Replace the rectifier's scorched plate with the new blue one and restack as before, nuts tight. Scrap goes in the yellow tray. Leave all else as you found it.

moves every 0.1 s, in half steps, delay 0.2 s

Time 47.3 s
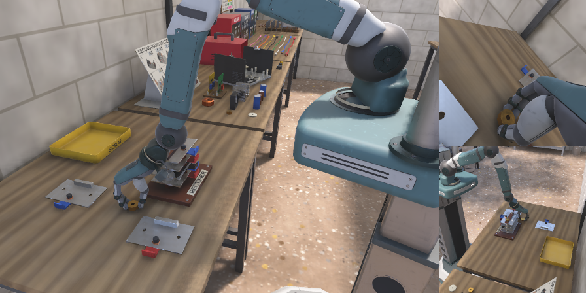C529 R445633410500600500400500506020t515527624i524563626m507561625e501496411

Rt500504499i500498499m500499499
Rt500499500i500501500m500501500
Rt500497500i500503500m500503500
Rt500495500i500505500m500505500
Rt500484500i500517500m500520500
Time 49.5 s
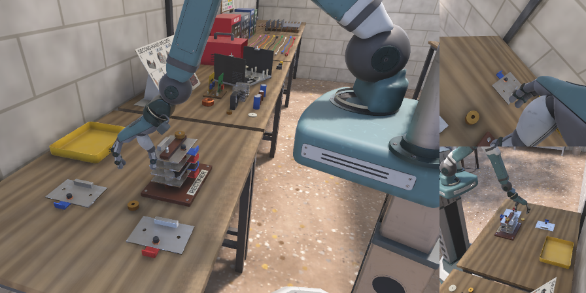C529 R449605420502600500401502514071t515504624i524590626m506589625e515475414

R530442590498520492500
R533460600498522490500
R535478606496524490500
R537490608496524490500
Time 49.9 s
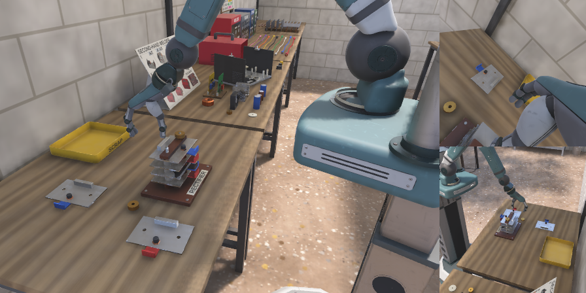C529 R455590436506600498404507526071t515504624i524590626m506589625e527464419

R535498604496524490500
R533504596496520490500
R526520573498516494500
R518534549498510496500
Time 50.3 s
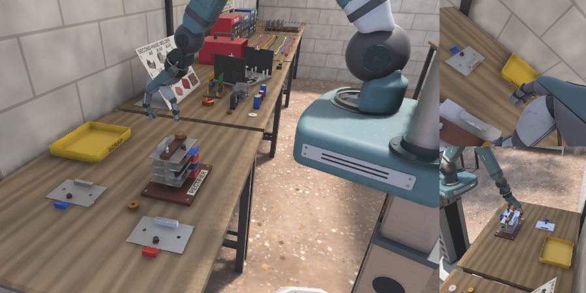C529 R462588456513599493411515542071t515504624i524590626m506589625e532463427

R509540526
R503536512
R502520504
hold
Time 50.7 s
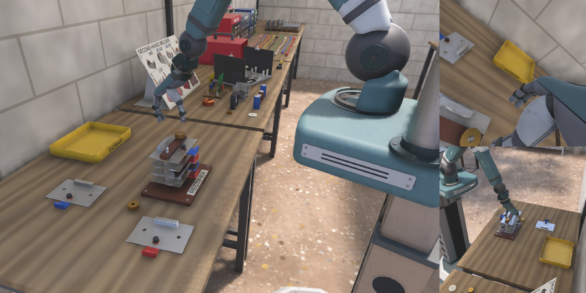C529 R465595465516598491414518548071t515504624i524590626m506589625e530466433

R502500500
hold
R500502500500500500500
R502512498
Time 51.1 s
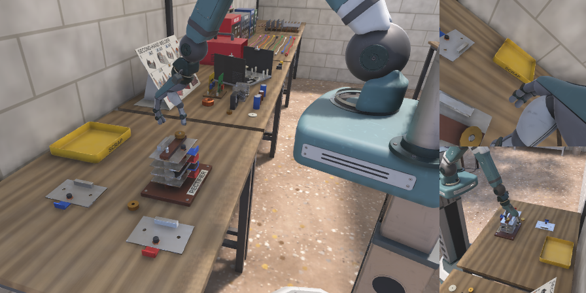C529 R465597465515598492414518548071t515504624i524590626m506589625e529468434

R504522498
R506530496
R502528494
R491518486500496500500
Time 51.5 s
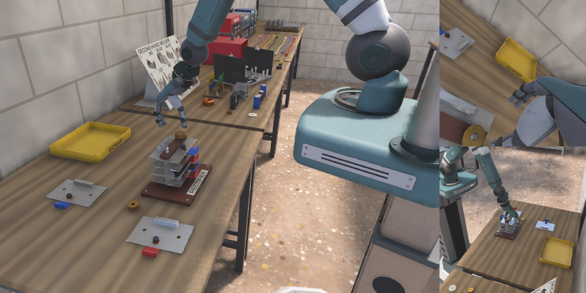C529 R466600465516598492414518548071t515504624i524590626m506589625e528469435

R479508479500494500500
R475502481500494500500
R477500485500496500500
R483500481500494500500t505499500
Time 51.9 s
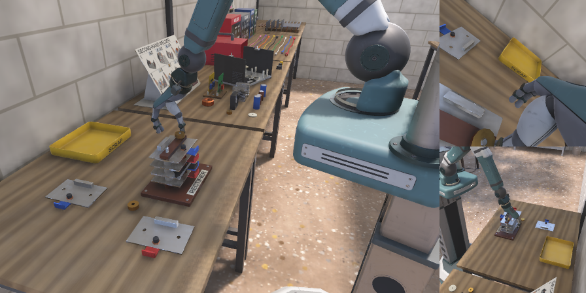C529 R463603462516598492412518545070t512505624i524590626m506589625e525472435

R489500473500494500500t507499500
R499500470500496500500t511498501
R510500468500498500500t514494501
R521502473500498500500t515489501
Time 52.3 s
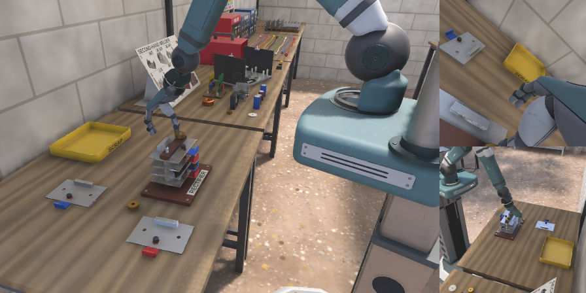C529 R460603458516598493410517541064t506511623i524590626m506589625e523472433

R529502481t509485500
R530500493500502500500t502484499
R526500505498504500500t497488499
R519500517500506500500t494498500
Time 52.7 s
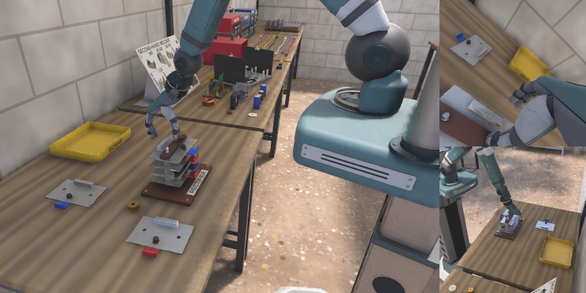C529 R463603453516598493410517539070t524505625i524590626m506589625e523471431

R513500525500506500500t493504500
R503500528500506500500t494506500
R493500530500506500500t495507500
R483500527t495509500
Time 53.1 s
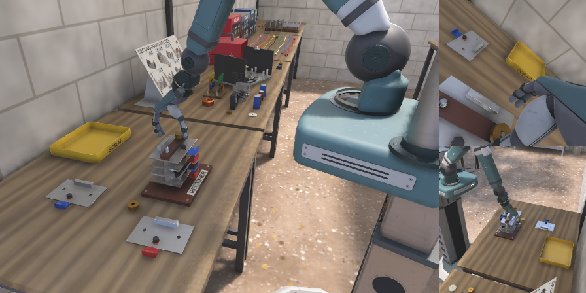C529 R467603456516598492411517543077t519498624i524590626m506589625e525470432

R475498521t498510501
R474498509t502510501
R474498497500498500500t504509501
R481500485500496500500t506507501
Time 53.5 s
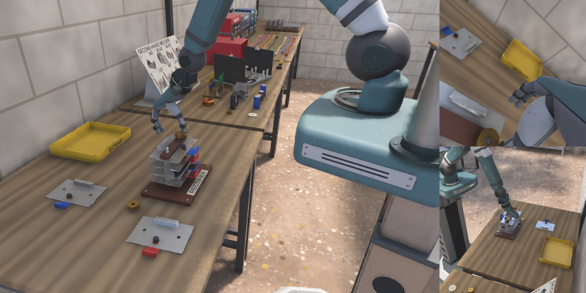C529 R464603461516598492412518545073t510502624i524590626m506589625e525471434

R487500477500494500500t507503500
R499500472500494500500t508499500
R510500468500496500500t508495500
R517502473t507491501
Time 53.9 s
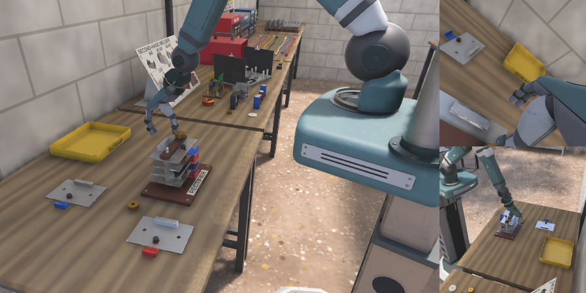C529 R460602458516598493411517541061t511514624i524590626m506589625e523472433

R525502479500498500500t505487501
R528502491500500500500t500484500
R528502503500502500500t495485499
R521500515500504500500t493488499
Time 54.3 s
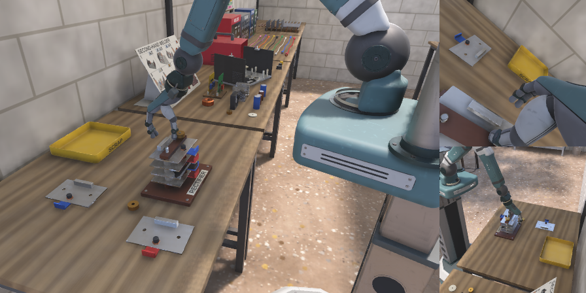C529 R463602453516599493410517540063t524511625i524590626m506589625e524470431

R513500525500506500500t491493499
R501498528500506500500t492499499
R493500528500506500500t494502500
R485500525t496505500
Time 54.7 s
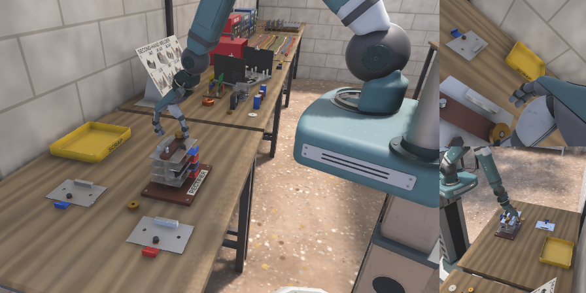C529 R467603457515599492411517543079t517496624i524590626m506589625e525470432

R479500519t499506501
R476500507500498500500t501508501
R476500497500496500500t503508501
R481498485500496500500t506508501
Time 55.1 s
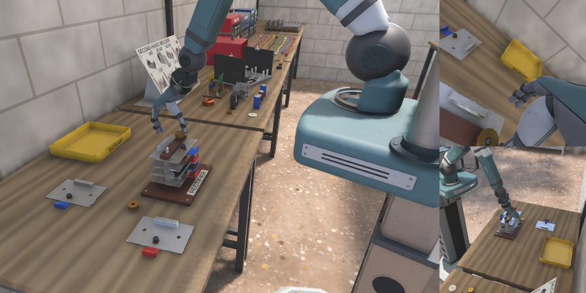C529 R464603461515598492412517545077t510498623i524590626m506589625e525471434

R487500475500494500500t508507501
R497500470500494500500t512504501
R508502468t514499501
R519502473498498500500t514492501
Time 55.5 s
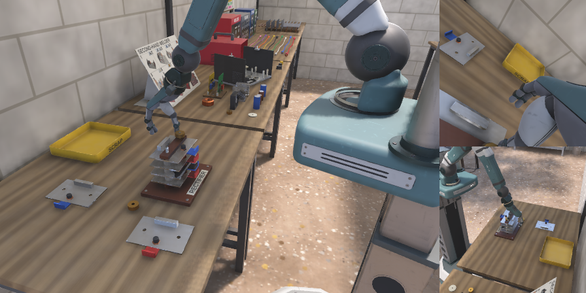C529 R460602458516599493410517541063t506511623i524590626m506589625e523472433

R527502481t509488500
R530502493500502500500t502486500
R528502503t497487500
R519502515500504500500t495490500
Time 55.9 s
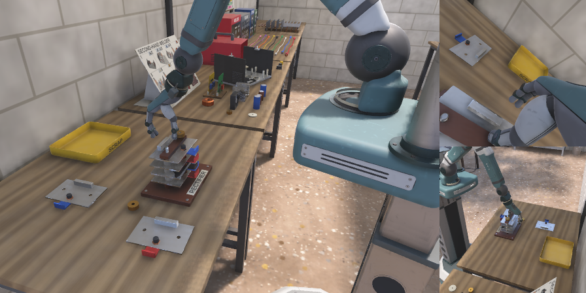C529 R463602453516599493410517540064t525511624i524590626m506589625e524470431

R513500523500506500500t493493499
R503498528500506500500t492498499
R495498530500506500500t492502500
R485500525t492505500
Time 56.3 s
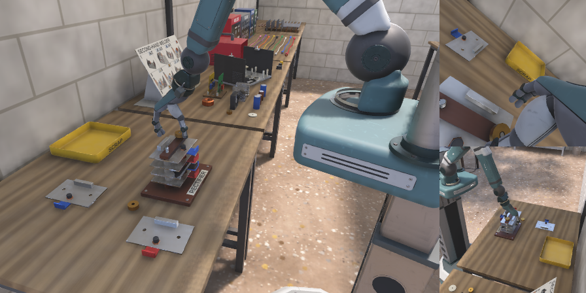C529 R467602457515599492411517543078t521496624i524590626m506589625e525469432

R479500519t494508500
R481500511t498509501
Rt502508501
Rt504507501
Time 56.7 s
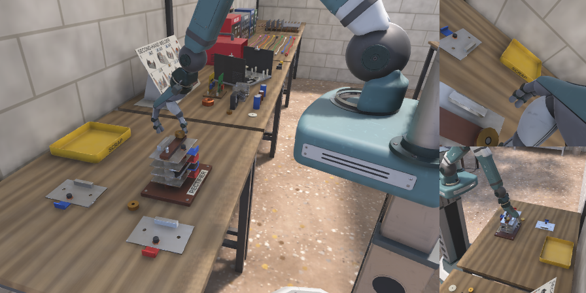C529 R464602461515599492412517545075t510500623i524590626m506589625e525471434

Rt505504500
R500500500t505502500
R492500496500498500500t505500500
R484500491t505499501
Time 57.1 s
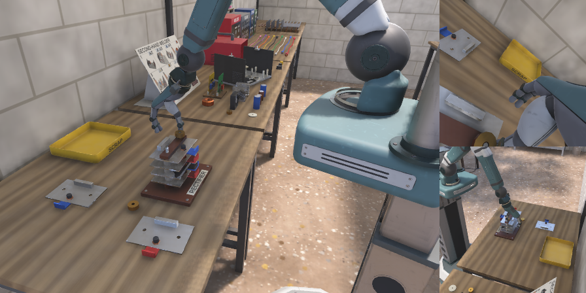C529 R463602461515599492412517545067t512507624i524590626m506589625e525471434

R485500483500496500500t506498501
R489502475500494500500t508497501
R499502470t509494500
R510502468498496498500t509491500
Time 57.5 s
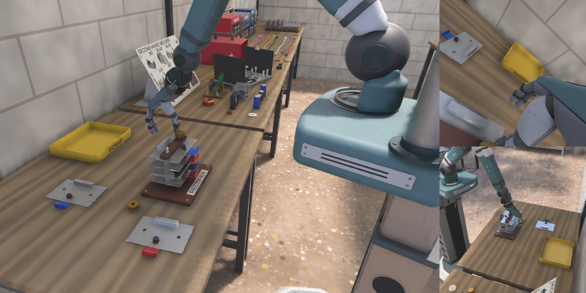C529 R460602459515599493411517542064t511511624i524590626m506589625e524472433

R521502473t506488499
R527502481500498500500t502485499
R528500493500500500500t497485499
R526500505500502500500t494489499
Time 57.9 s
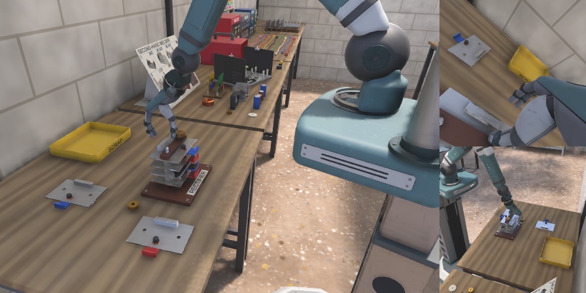C529 R462602454516598493410518540065t524510625i524590626m506589625e523471431

R517500515500506500500t494495499
R511500523500506500500t495502500
R503500528500506500500t496506501
R495500530500506500500t498507501
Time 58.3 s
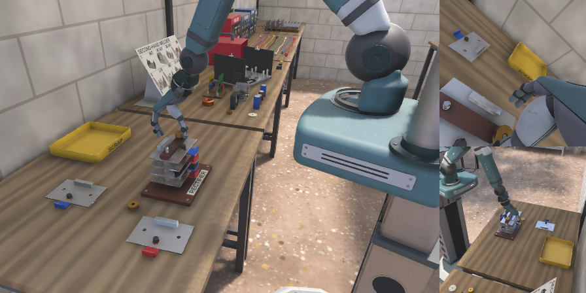C529 R466602455516598492411518542078t518497623i524590626m506589625e525469431

R485498527t497509501
R477500521t498511501
R472500509t501512501
R474500497500498500500t504511501
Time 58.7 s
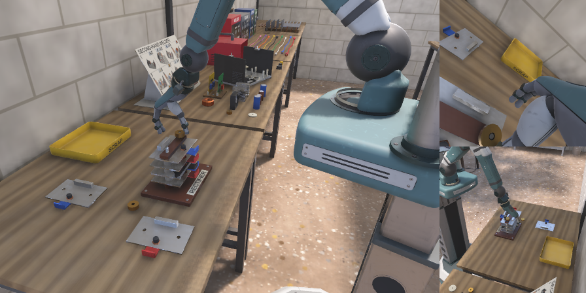C529 R465602460516598492412518545077t512498624i524590626m506589625e525470434

R481500483500494500500t506508501
R489500475500494500500t508504500
R499500470500494500500t508499500
R507500470500496500500t508495500
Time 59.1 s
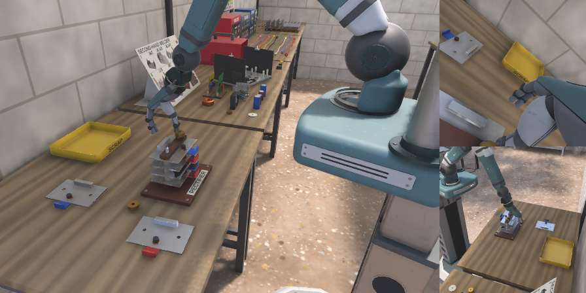C529 R460602459516598493411518542063t510512624i524590626m506589625e524472433

R517502473t506490501
R525502481t504487500
R528502491t500485500
R528502503500502500500t495486499
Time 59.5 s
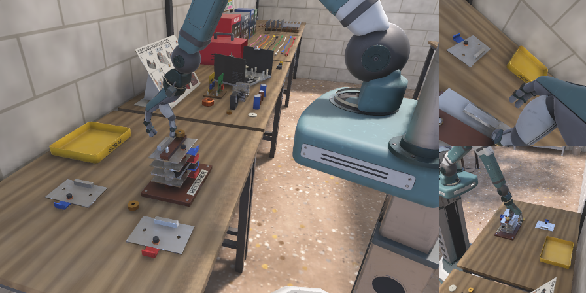C529 R461602454516598493410518540060t522515625i524590626m506589625e524471431

R521500515500504500500t492489499
R513500523500506500500t491493499
R501500528500506500500t491498500
R493500530500504500500t494502500
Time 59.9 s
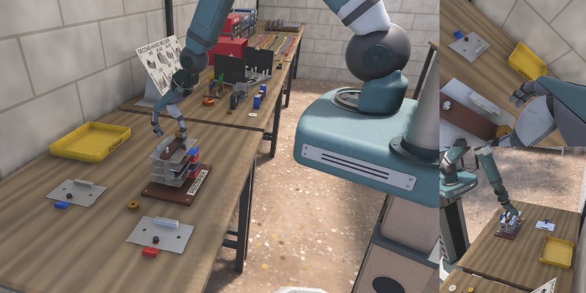C529 R466602455516598492411518542076t519498624i524590626m506589625e525469431

R485498525t495505501
R479500519t497507501
R476500507t500508501
R476500497500498500500t503510501
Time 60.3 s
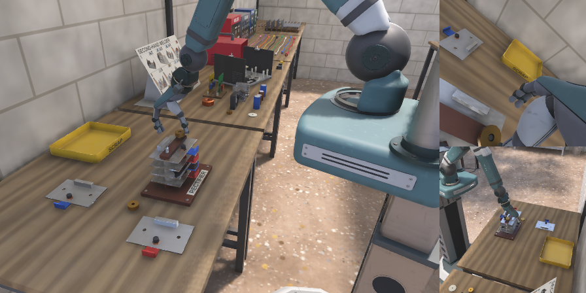C529 R465602460516598492412518545079t511496623i524590626m506589625e525470434

R484500495t505510501
Rt508508501
Rt509504501
Rt509502500
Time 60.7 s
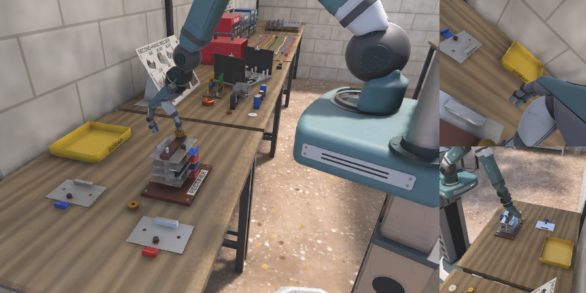C529 R461602461516598492412518543069t509506624i524590626m506589625e524472434

Rt508499500
R498500492500500500500t508497500
R495500482500496500500t507495500
R499502472500494500500t507493500
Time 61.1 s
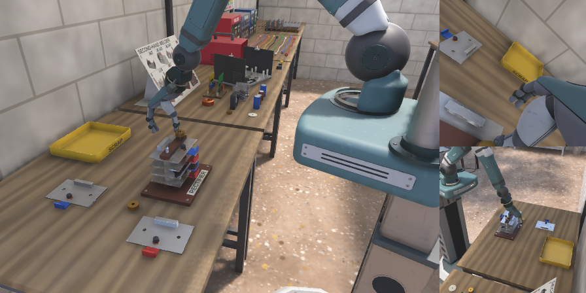C529 R461602461516598492412518543064t514511624i524590626m506589625e524472434

R508502468t505491500
R517502471500496500500t501490500
R523500477t497488500
R525500487t494490500
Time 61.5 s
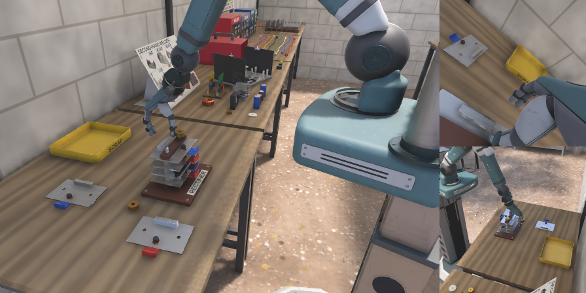C529 R460602455516598493410517541064t523510624i524590626m506589625e523471432

R524500499500502500500t492493499
R519500511500504500500t492497499
R513500521500506500500t494500500
R505500526500506500500t496502500
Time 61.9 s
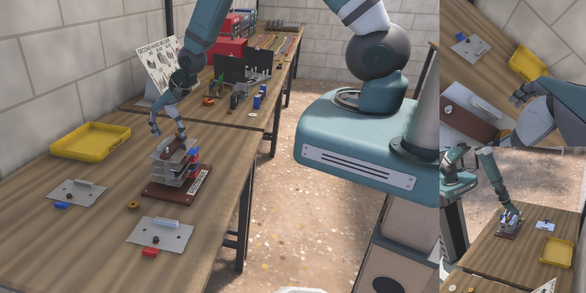C529 R465602454516599493410517541076t518498624i524590626m506589625e525469431

R497500528500506500500t497504500
R489500527t499506500
R483500525500502500500t501507501
R477500515t503506501
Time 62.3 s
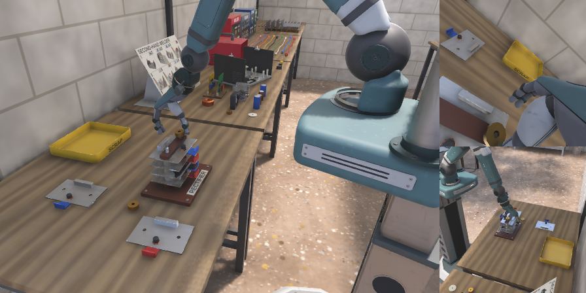C529 R466602459515599492412517544076t511498624i524590626m506589625e526469433

R476502501500498500500t504506501
R479500487500496500500t505504500
R485500477500494500500t505501500
R495500470500494500500t506498500
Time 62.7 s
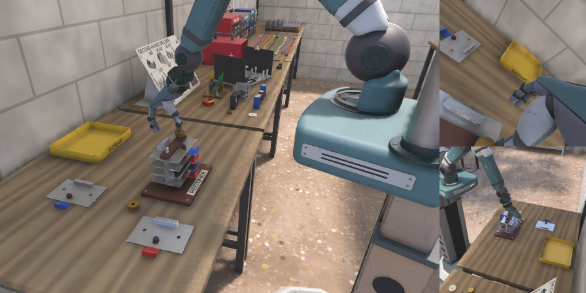C529 R461602461515599492412517544068t511507624i524590626m506589625e524471434

R506502466500494500500t505495500
R516502469t503493500
R525502475500498500500t501489500
R529500485t497488500
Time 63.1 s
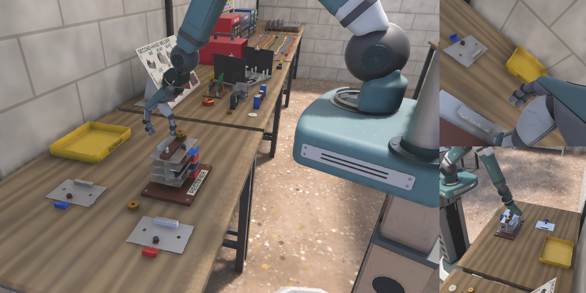C529 R460602455516599493410517540062t519513624i524590626m506589625e523471432

R528500497500502500500t495490500
R523500511500504500500t493494500
R517500523500506498500t494498500
R519498525502506502500t497503500
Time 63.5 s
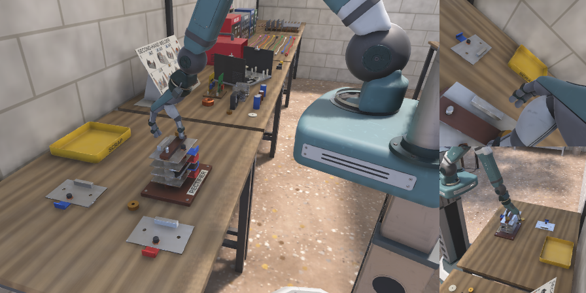C529 R465602453515599493410517541075t518500624i524590626m506589625e525469430

R527496517504506508500t499505500
R530494503505504512500t500505500
R525494487507500514500t501503500
R517494477507496514500
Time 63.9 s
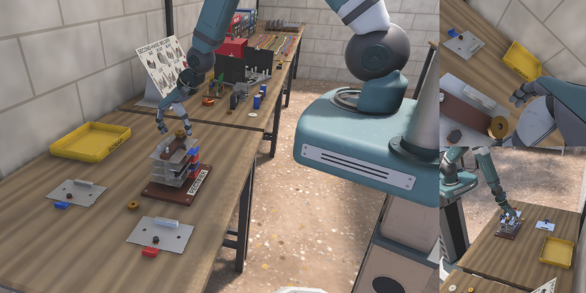C529 R470601457512599494412513545073t514502624i524590626m506589625e527468432

R513494473507496514500
R511496481505496512500
R506498490
hold
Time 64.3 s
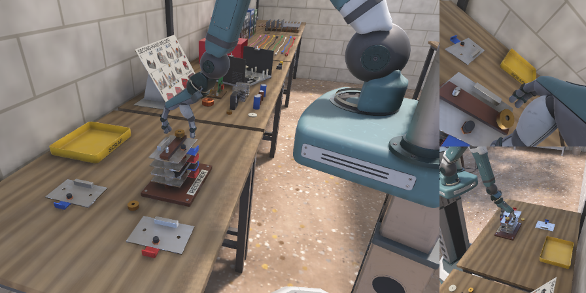C529 R473600453501600499410502543071t515504624i524590626m506589625e530465430

R498500500
Rt500501500m500499500
Rt500505500i500496500m500495500
hold
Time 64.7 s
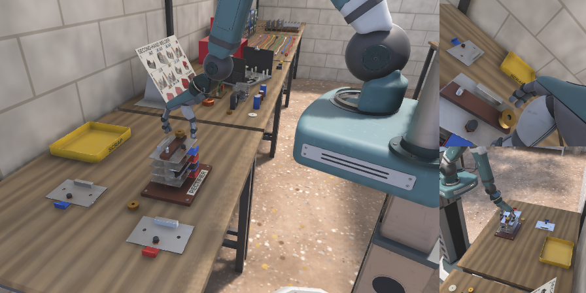C529 R473600453500600500410500543071t515504624i524590626m506589625e530465430

Rt500505500i500496500m500495500
Rt500504500i500496500m500495500
Rt500504500i500496500m500495500
Rt500504500i500496500m500495500
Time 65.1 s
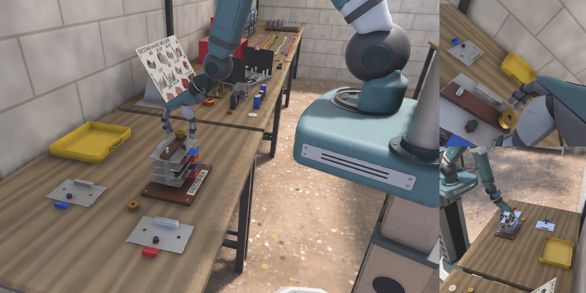C529 R473600453500600500410500543061t515509624i524585626m506584625e530465430

Rt500504500i500495500m500495500
Rt500504500i500495500m500495500
Rt500504500i500495500m500495500
Rt500499500i500495500m500495500
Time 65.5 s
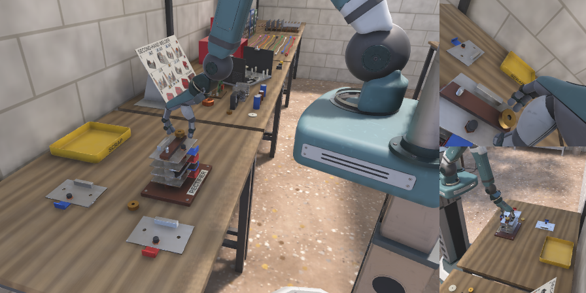C529 R473600453500600500410500543050t515514624i524580626m506577625e530465430

Ri500495500m500495500
Ri500494500m500495500
Ri500494500m500495500
Ri500494500m500495500
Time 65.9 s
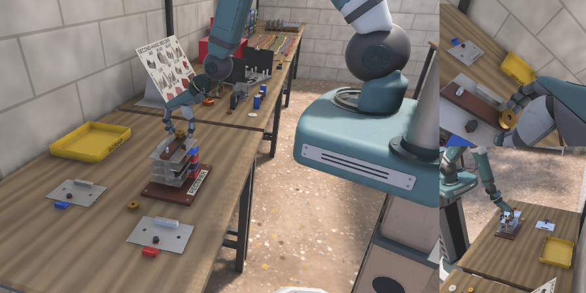C529 R473600453500600500410500543044t515514624i524573626m506571625e530465430

Ri500494500m500495500
Ri500494500m500495500
Ri500494500m500495500
Rt500503500i500498500m500499500
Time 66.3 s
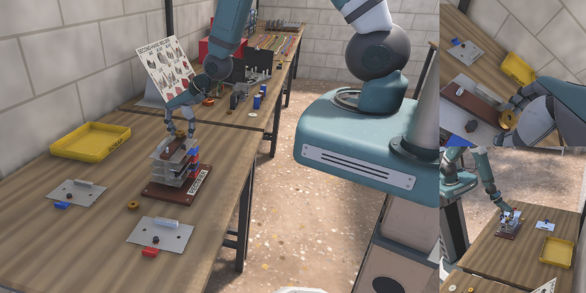C529 R473600453500600500410500543037t515513624i524566626m506565625e530465430

Rt500508500i500497499m500498499
Rt501515498i499494497m500496497
Rt501520496i499490496m500492496
hold
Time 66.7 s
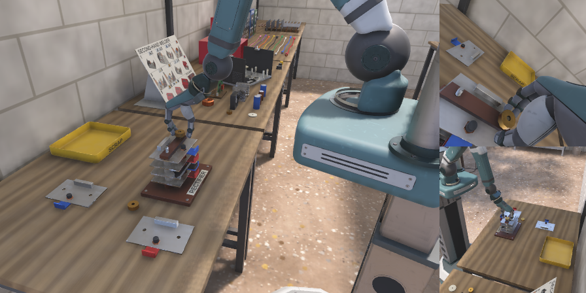C529 R473600453500600500410500543030t515518624i524564626m506563625e530465430

Rt501514497i498488497m499490497
hold
R502490498
R504476498
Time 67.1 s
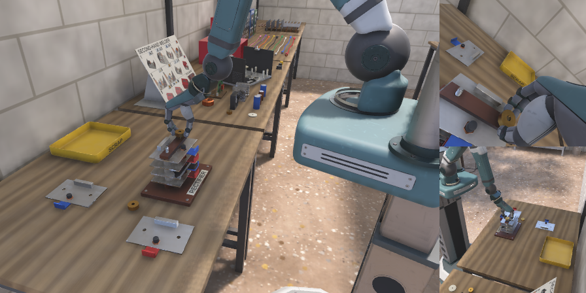C529 R473600453500600500410500543021t515525623i524562625m506561624e530465430

R510466504500502500500
R517464513500504500500
R531478530500510500500
R542502546500516500500t501510498i499493498m500496499
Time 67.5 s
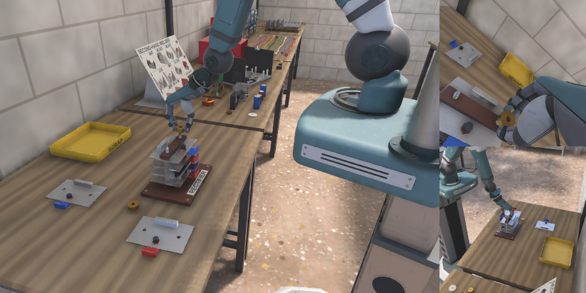C529 R474595453500600500410500544021t516524624i523561625m506559624e533463429

R547534554500518500500t501511498
R546562550500516500500t501513497i499492497m500495498
R540584544500514498500t501515496i499490497m500493497
R536596540500514500500t501516496
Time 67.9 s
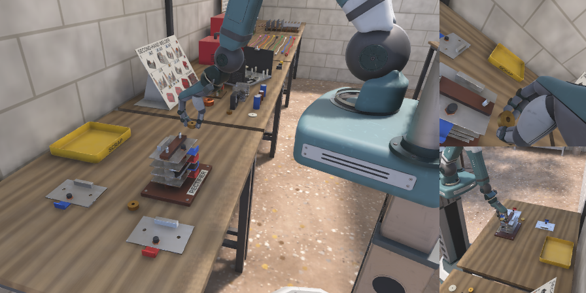C529 R482598462500600500415500553022t516524624i524561625m506560625e536462432

R534600538500512500500t501519495i498487496m500490496
R530598534500510500500
R523586523500508500500
R513570513
